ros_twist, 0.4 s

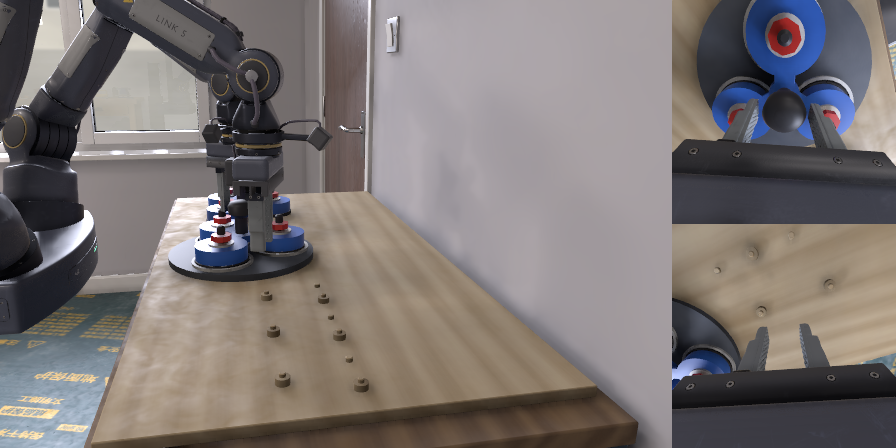R 489 -300 126, 0 0 -100, -28 -96 0, 35. L 465 -44 112, 0 0 -100, -82 58 0, 57. Base. Camera 448 -1061 358, 18 95 -27, 98 -19 0

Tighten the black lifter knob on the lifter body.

right_twist: {linear: {x: 0.000, y: 0.000, z: 0.000}, angular: {x: 0.00, y: 0.00, z: 0.00}}
right_gripper: {position: 0.035}
left_twist: {linear: {x: -0.001, y: 0.000, z: -0.001}, angular: {x: 0.00, y: 0.00, z: 2.07}}
left_gripper: {position: 0.057}
cmd_vel: {linear: {x: 0.000, y: 0.000}, angular: {z: 0.000}}
